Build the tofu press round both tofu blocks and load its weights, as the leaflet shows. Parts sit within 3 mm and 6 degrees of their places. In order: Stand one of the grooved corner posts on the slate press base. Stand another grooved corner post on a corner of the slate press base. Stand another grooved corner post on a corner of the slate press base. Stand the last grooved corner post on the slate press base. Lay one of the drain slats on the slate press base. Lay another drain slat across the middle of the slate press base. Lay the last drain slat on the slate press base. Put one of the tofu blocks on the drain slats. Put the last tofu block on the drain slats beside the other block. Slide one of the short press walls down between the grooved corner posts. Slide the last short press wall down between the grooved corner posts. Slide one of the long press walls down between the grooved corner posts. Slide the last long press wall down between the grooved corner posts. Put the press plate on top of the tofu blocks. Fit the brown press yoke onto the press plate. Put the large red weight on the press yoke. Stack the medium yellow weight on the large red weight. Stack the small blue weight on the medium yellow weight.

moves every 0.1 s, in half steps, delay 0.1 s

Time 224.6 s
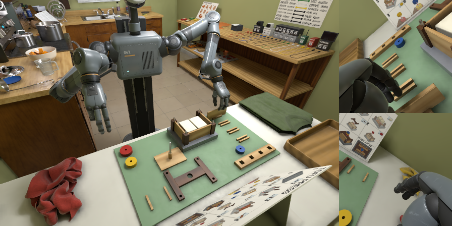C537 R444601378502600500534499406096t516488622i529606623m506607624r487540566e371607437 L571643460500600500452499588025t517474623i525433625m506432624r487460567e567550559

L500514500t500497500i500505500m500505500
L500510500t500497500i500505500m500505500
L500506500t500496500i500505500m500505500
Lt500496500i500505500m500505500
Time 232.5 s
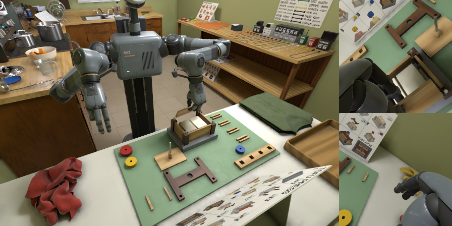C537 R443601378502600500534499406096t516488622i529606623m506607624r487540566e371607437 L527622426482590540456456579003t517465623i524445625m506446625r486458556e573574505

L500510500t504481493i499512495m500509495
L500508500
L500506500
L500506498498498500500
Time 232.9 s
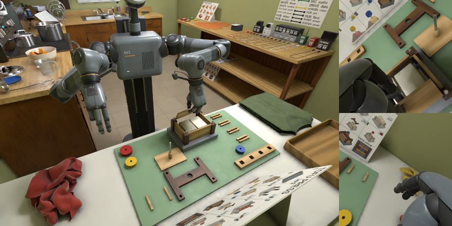C537 R443601378502600500534499406096t516488622i529606623m506607624r487540566e371607437 L527624426482590539456457579003t518465624i524446625m506446624r486458556e574575505

L500504500498498502500
L502504502497498506500
L502502502496502504500
L502500502492504499500
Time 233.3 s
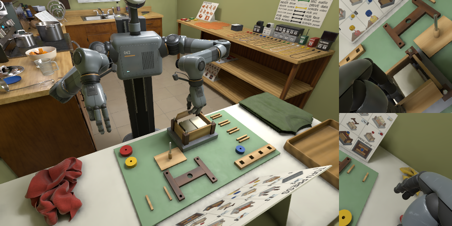C537 R443601378502600500534499406096t516488622i529606623m506607624r487540566e371607437 L528625426480590538456457579003t518465624i524446625m506446624r486458556e574576507

L497498510483502492500
L492496517473500486500
L490494521469500483500
L488496523467500483500
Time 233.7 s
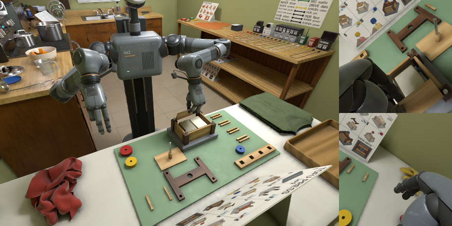C537 R443601377502600500534499406096t516488622i529606623m506607624r487540566e371607437 L527625427486595526456470584003t518465624i524446625m506446624r486458556e576575512

L488500523467500483500
L488502521471500483500
L491502513483500490500
hold
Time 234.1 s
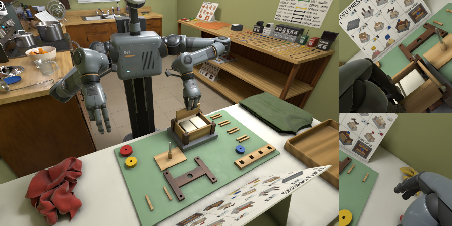C537 R444600378502600500534499406096t516488622i529606623m506607624r487540566e371607437 L525624431498600503453497588003t518465624i524446625m506446624r486458556e578575520

hold
hold
hold
hold
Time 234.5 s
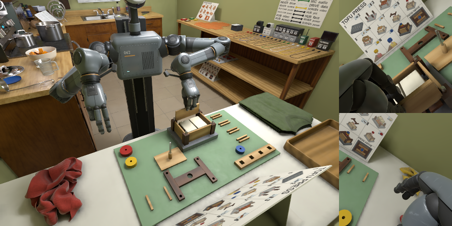C537 R444601378502600500534499406096t516488622i529606623m506607624r487540566e371607437 L525625432499600500453499588003t518465624i524446625m506446624r486458556e578576520

hold
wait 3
Lt502481493m500508496
hold
hold
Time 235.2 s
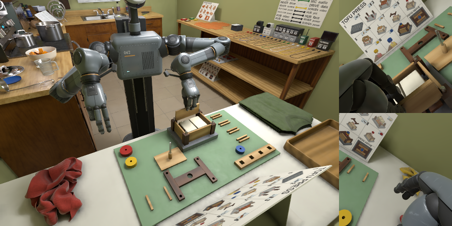C537 R443601378502600500534499406096t516488622i529606623m506607624r487540566e371607437 L525625432499600500453499588003t517465624i524446625m506446624r486458556e578576520

hold
hold
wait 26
L500510500
L498522500
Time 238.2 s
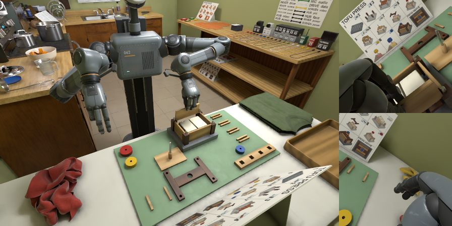C537 R443600378502600500534499406096t516488622i529606623m506607624r487540566e371607437 L525626432499600500453499588003t517465624i524446625m506446624r486458556e578576520

L498536500
L500544502
L500540502
L500532500
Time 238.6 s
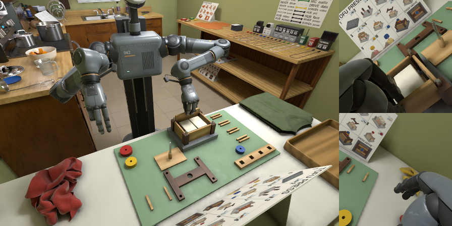C537 R444601378502600500534499406096t516488622i529606623m506607624r487540566e371607437 L524634432499600500453499588003t517465624i524446625m506446624r486458556e578580520

L500522500
L500512500
L500504500
hold
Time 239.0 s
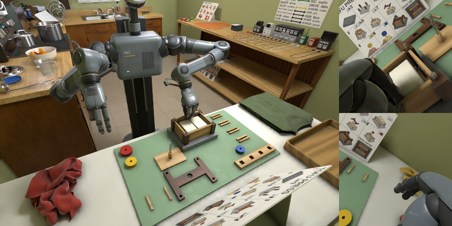C537 R443601378502600500534499406096t516488622i529606623m506607624r487540566e371607437 L525637432499600500453499588003t517465624i524446625m506446624r486458556e577582520

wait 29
Lt501486496i499508497m500505498
Lt500496499i500502499m500502499
Lt500501500i500499500m500499500
L500498500t500501500i500499500m500499500
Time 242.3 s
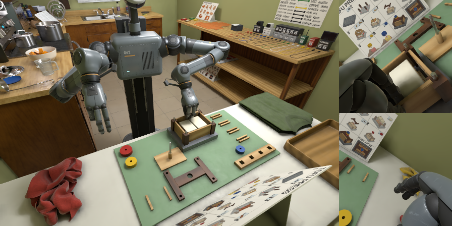C537 R443601378502600500534499406096t516488622i529606623m506607624r487540566e371607437 L525637432499600500453499588004t517465624i524445625m506445625r486458556e577582520

Lt500502500i500498500m500498500
Lt500502500i500498500m500498500
Lt500506500i501492500m500493500r500501502
Lt500510500i501487500m500488500r500501505
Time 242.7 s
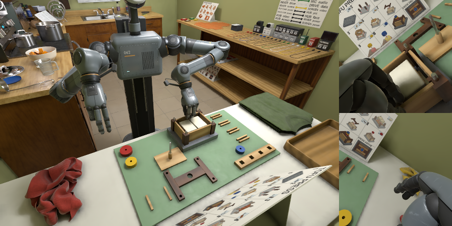C537 R443601378502600500534499406096t516488622i529606623m506607624r487540566e371607437 L525637432499600500453499588009t517468624i524442625m506443625r486458556e577582520

Lt500514500i502484500m500484500r500502508
Lt500516500i502483500m500482500
Lt500511500r500501505
Lt500505500r500500503
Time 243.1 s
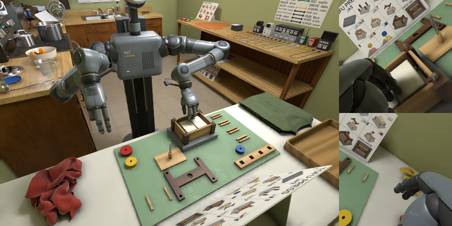C537 R443601378502600500534499406096t516488622i529606623m506607624r487540566e371607437 L525637432499600500453499588039t517481624i526426625m506427625r487460563e577582520

hold
hold
hold
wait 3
L500494500e500488498
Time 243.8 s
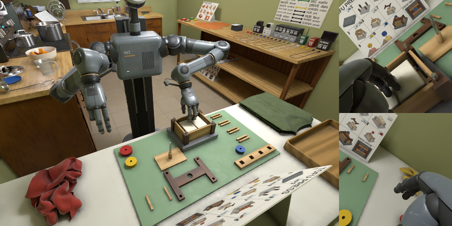C537 R443601378502600500534499406096t516488622i529606623m506607624r487540566e371607437 L525637432499600500453499588050t517486624i527420625m506420625r487460566e577582520

L500480500
L498462498
L495440488500504500500
L488426473500508500500
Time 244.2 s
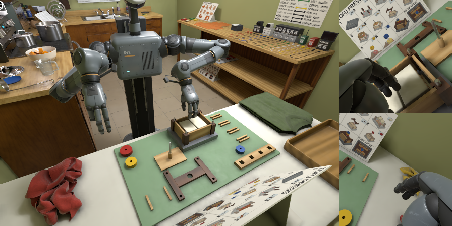C537 R444601378502600500534499406096t516488622i529606623m506607624r487540566e371607437 L524631431499600500454499589050t517486624i527420625m506420625r487460566e578579519

L479430448500514498500
L468448427500520500500
L464470412500524500500
L462488408500526500500
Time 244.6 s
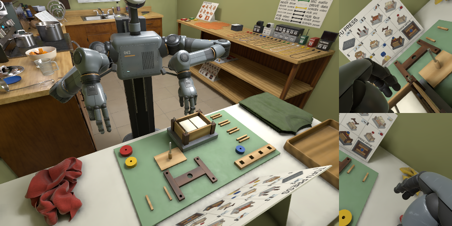C537 R443600378502600500534499406096t516488622i529606623m506607624r487540566e371607437 L519618418499600500465499594050t517486624i527420625m506420625r487460566e575576510

L460504408500526500500e466512427
L462514408498526500500e464510433
L464524410498526500500
L464532412498526500500
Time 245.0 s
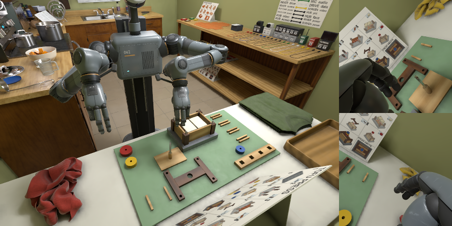C537 R443600378502600500534499406096t516488622i529606623m506607624r487540566e371607437 L509620396500600502487498599050t517486624i527420625m506420625r487460566e565580490

L467540421498522500500
L474546433498518500500
L484542458498512500500
L494532479496506500500
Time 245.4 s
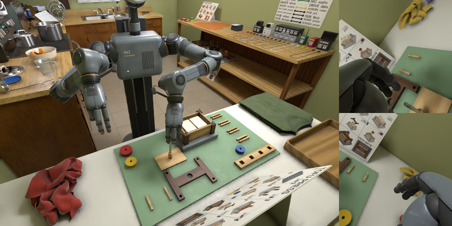C537 R443601377502600500534499406096t516488622i529606623m506607624r487540566e371607437 L503628382500600502501498600050t517486624i527420625m506420625r487460566e557584480

L499518494
L500506500
L502502500500500500500
hold
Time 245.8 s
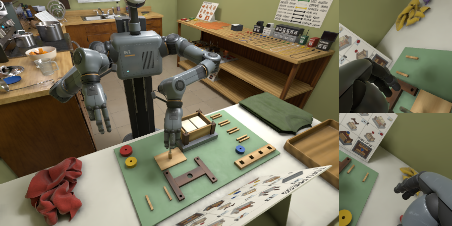C537 R444600378502600500534499406096t516488622i529606623m506607624r487540566e371607437 L503631381500600500502500600050t517486624i527420625m506420625r487460566e556586480

L500500500
hold
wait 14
L500520502t500493500i500505500m500505500
L500544502
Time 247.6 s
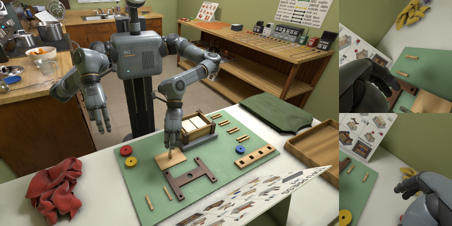C537 R443601378502600500534499406096t516488622i529606623m506607624r487540566e371607437 L503631381500600501502499600050t517486624i527420625m506420625r487460566e556586480

L500558500t500493500i499506500m500505500
L500558500t500494500i499506500m500505500e498522504
L498556502i499507500m500505500e498520504
L498550500t500495500i499507500m500505500e496524504
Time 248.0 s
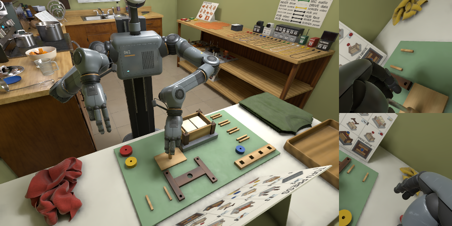C537 R444601377502600500534499406096t516488622i529606623m506607624r487540566e371607437 L503643381500600501502499600034t517478624i526428625m506427625r487460566e555592480

L500540500t500495500i499507500m500505500e496520502
L500528500t500495500i499507500m500505500e498510502
L500516500t500495500i499507500m500506500
L500508500t500494499i499508499m500506499
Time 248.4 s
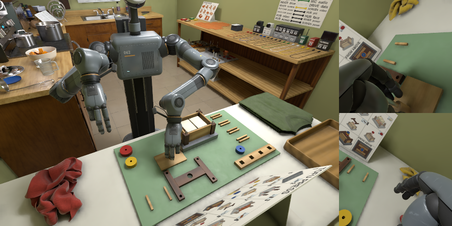C537 R444600377502600500534499406096t516488622i529606623m506607624r487540566e371607437 L503651381500600501502499600021t517472624i525436625m506433625r487460566e554594480

Lt500494499i499508499m500506499
Lt500494500i499507500m500505500
Lt500500499i500501500m500504501
Lt500500499m500504500
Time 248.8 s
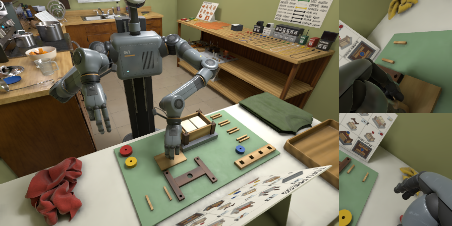C537 R443600378502600500534499406096t516488622i529606623m506607624r487540566e371607437 L503652381500600501502499600012t517469624i524442626m506439624r487460566e554595480

Lt501492498i499506498m500502499
Lt502483496i499510497m500504497r500500498
Lt502480494i499512496m500506496r500500497
hold
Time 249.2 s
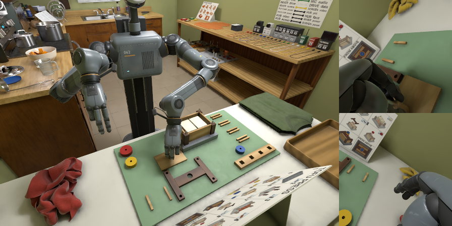C537 R443601378502600500534499406096t516488622i529606623m506607624r487540566e371607437 L503652381500600501502499600009t517467624i524444625m506440624r487460565e554595480

L500500500m500507497r500500497
Lr500500497
hold
Lr500500497
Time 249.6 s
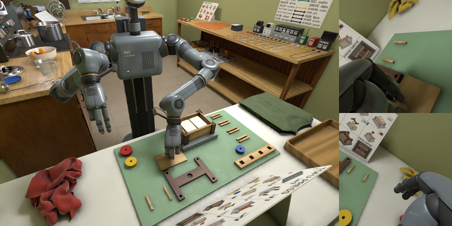C537 R443601378502600500534499406096t516488622i529606623m506607624r487540566e371607437 L503652381500600501502499600008t516467623i524444625m506440624r487460561e554595480

hold
hold
Lt503483495r500499498
hold
hold
Lr500499499
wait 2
L500484502
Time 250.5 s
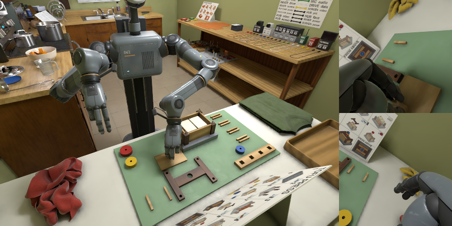C537 R443601378502600500534499406096t516488622i529606623m506607624r487540566e371607437 L503652381500600501502499600008t516467624i524444625m506440624r487458557e554595480

L500464502
L502434502m500508496r500499499
L503410506t503482494i499512496
L509396513t503480493i499513495m500509496
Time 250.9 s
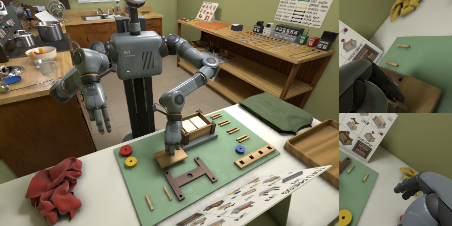C537 R444601377502600500534499406096t516488622i529606623m506607624r487540566e371607437 L503645381500600501502499600008t516467624i524444625m506440624r486458557e556592481

L510394519t504478491i499514494m500510495e519446510
L518394526t504476491m500511495
L523396532
L528404543t504477491
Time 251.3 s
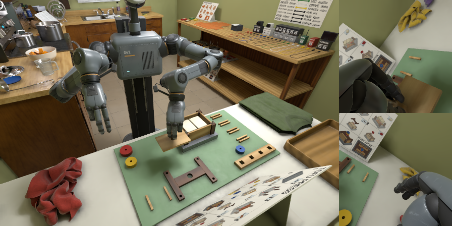C537 R443601377502600500534499406096t516488622i529606623m506607624r487540566e371607437 L506619386500600500502500600008t516466623i524444625m506440624r486457556e562579485

L535410553
L544422564
L550438573e540466570
L557466581e542472588
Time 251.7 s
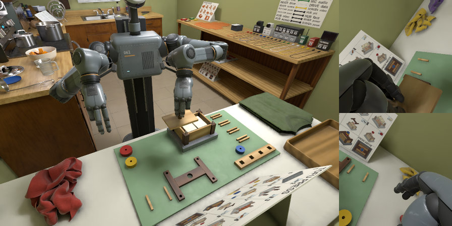C537 R443601377502600500534499406096t516488622i529606623m506607624r487540566e371607437 L515601398500600500502500600008t516466623i524444625m506440624r486457556e570571497

L561494586e539480600
L555532579e531492599
L546564564
L532584545
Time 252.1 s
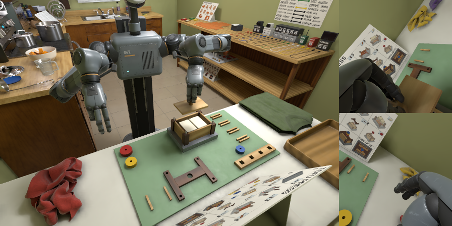C537 R444600378502600500534499406096t516488622i529606623m506607624r487540566e371607437 L527603415500600500502500600008t516466623i524444625m506440624r486457556e577569518

L520590528
L509578513
L504554504
L500528502
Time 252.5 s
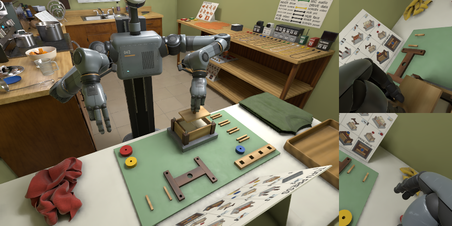C537 R444601377502600500534499406096t516488622i529606623m506607624r487540566e371607437 L531620420500600501502499600008t516466623i524444625m506440624r486457556e578573524

L500508502
hold
hold
hold
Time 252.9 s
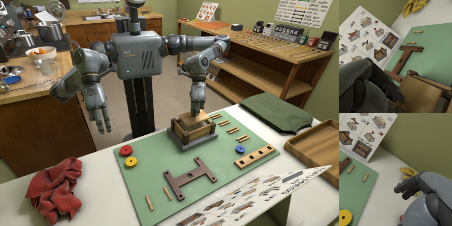C537 R444601378502600500534499406096t516488622i529606623m506607624r487540566e371607437 L531622421500600501502499600008t516466623i524444625m506440624r486457556e578574524

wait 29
L500504500500496502500t505477492
L498510500499494506500
L498518500500494504500
L500524500500496502500
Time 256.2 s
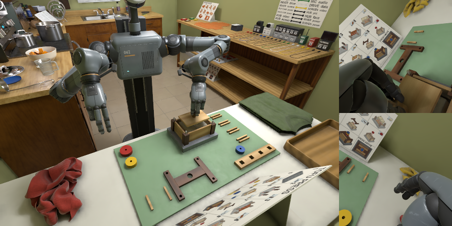C537 R443601378502600500534499406096t516488622i529606623m506607624r487540566e371607437 L531623421498600500499500600008t517466624i524444625m506441624r486457556e578574524

L500530500
L500532502
L500524502
L500512500
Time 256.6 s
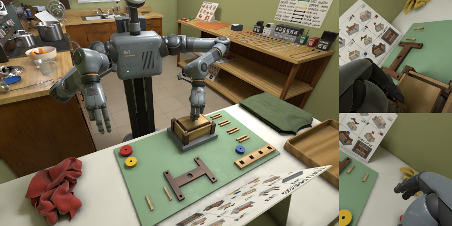C537 R444601377502600500534499406096t516488622i529606623m506607624r487540566e371607437 L530631421497600501498499600008t517466624i524444625m506441624r486457556e578578524

L500504500
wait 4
L500502500
hold
hold
hold
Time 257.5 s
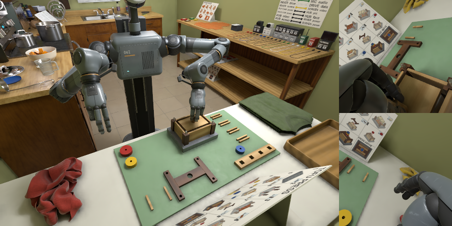C537 R443600378502600500534499406096t516488622i529606623m506607624r487540566e371607437 L530632421497600500498500600008t517466624i524444625m506441624r486457556e578578524

hold
hold
hold
hold
hold
hold
hold
hold
hold
hold
hold
hold
Lt503477491i499514495m500511494
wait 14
Le500486500
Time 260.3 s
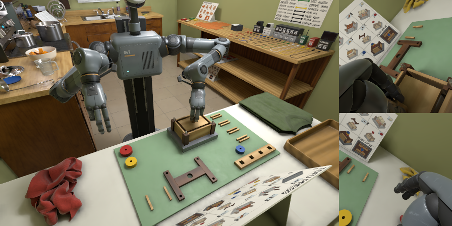C537 R443600378502600500534499406096t516488622i529606623m506607624r487540566e371607437 L530632421497600500498500600008t517466624i524444625m506441624r486457556e578578524

Le500466500
Le498454498
Le496456496
Le495460493
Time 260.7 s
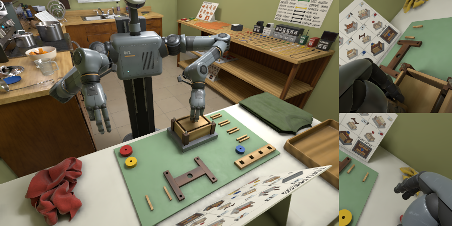C537 R443600377502600500534499406096t516488622i529606623m506607624r487540566e371607437 L531632421497600500498500600008t517466624i524444625m506441624r486457556e578570523

Le494462495
Le493462493
Le491462491
Le492464495
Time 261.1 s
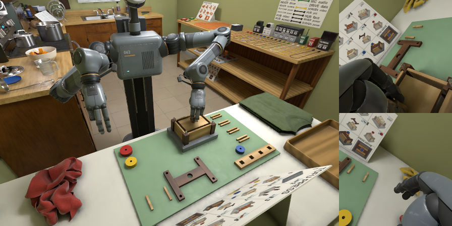C537 R443600378502600500534499406096t516488622i529606623m506607624r487540566e371607437 L531632421497600500498499600008t517466624i524444625m506441624r486457556e577563522

Le491466493
Le491466493
Le489466491
L498500500e487464491
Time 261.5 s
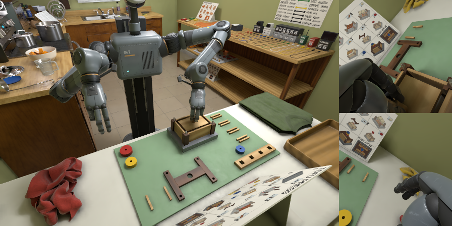C537 R443600378502600500534499406096t516488622i529606623m506607624r487540566e371607437 L531632421497600500498500600008t517466624i524444625m506441624r486457556e574554520

Le485462491
hold
Le494486495
hold
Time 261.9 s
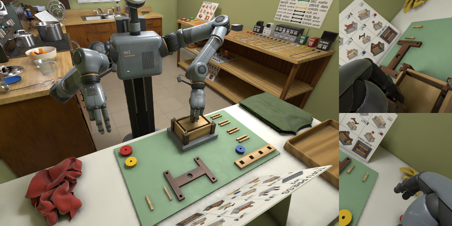C537 R443601378502600500534499406096t516488622i529606623m506607624r487540566e371607437 L530632421497600500497500600008t517466624i524444625m506441624r486457556e572549519

hold
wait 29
L500498502t502479493i499513495m500509496
Lt501491497i500506498m500504498
Lt500501500i500499500m500500499
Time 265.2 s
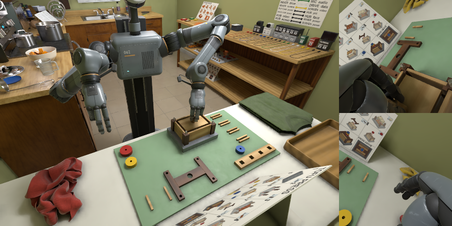C537 R443601378502600500534499406096t516488622i529606623m506607624r487540566e371607437 L530632421497600501497499600008t516466624i524444625m506441624r486457556e572548519

L500494500m500499500
L500478500t500501500i500498500m500499500
L500462500500500502500t500501500i500498500m500498500
L500448502t500503500i500496500m500496500
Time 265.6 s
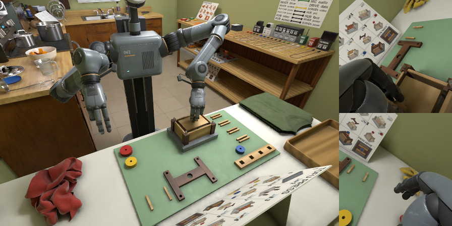C537 R444601377502600500534499406096t516488622i529606623m506607624r487540566e371607437 L531628421497600500497500600012t516469624i524442625m506439624r486457556e571546521

L500440502t500508500i501487500m500490501r500502504
L500434500t501513500i502484500m500486501r500503506
L501430494t501516499i502482499m500483500r500502507
L500422478502494498500t500518500i502483499m500482500r500501506e485470493
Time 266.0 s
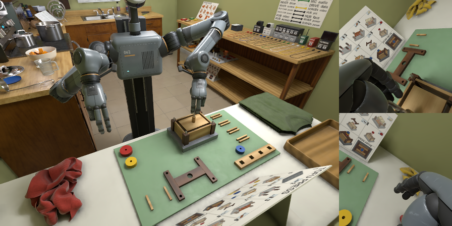C537 R443600378502600500534499406096t516488622i529606623m506607624r487540566e371607437 L531617421496600500497500600029t516476624i525432626m506429625r487459559e571544524

L498422456502488498500t500514500i501486500m500486500r500500505e477462470
L496456427500484498500i501491500m500493500e472468435
L498502405500480498500e468480409
L501536400500478498500e465496398
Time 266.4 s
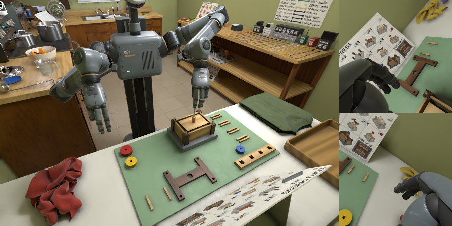C537 R443600378502600499534499406096t516488622i529606623m506607624r487540566e371607437 L530603409497600501488499599066t517494624i527413625m506411625r487460566e564536512

L500556406498478498500e465512400
L500566412498478498500e464524406
L499572418498480498500e462534410
L499578422498482500500e459544416
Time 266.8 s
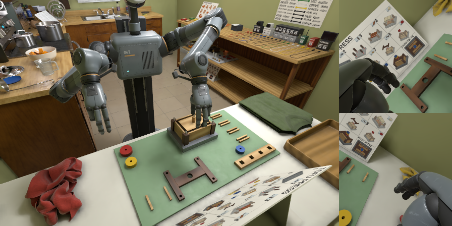C537 R444601378502600500534499406096t516488622i529606623m506607624r487540566e371607437 L530615388498600501472498596067t517495624i527412625m506411625r487460567e556540491

L501582422498482498500e457552420
L503584426498482498500e455562424
L502586430498484498500e452568431
L502586438498486498500e451574439
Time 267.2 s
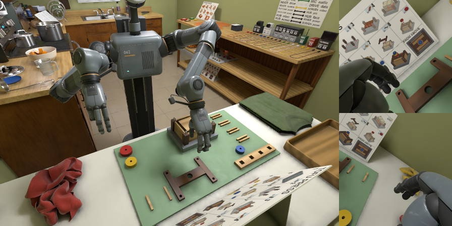C537 R443601377502600500534499406096t516488622i529606623m506607624r487540566e371607437 L530630374499600502460498592067t517495624i527412625m506411625r487460567e548549478

L501582448498488498500e452574450
L501568466498492500500
L502546482496494500500
L503524492
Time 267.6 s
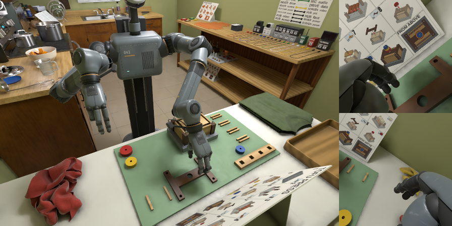C537 R443601377502600500534499406096t516488622i529606623m506607624r487540566e371607437 L530647362499600502453498588067t517495624i527412625m506411625r487460567e538564467

L502508500498500498500
hold
L500500500
hold
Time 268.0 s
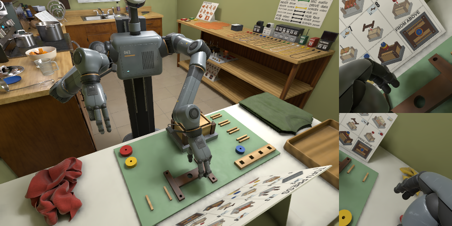C537 R443600378502600500534499406096t516488622i529606623m506607624r487540566e371607437 L530650362500600500451499587067t517495624i527412625m506411625r487460567e537567466

hold
hold
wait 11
L500512500t500499500m500501500
L500526500t500495500i500504500m500505500
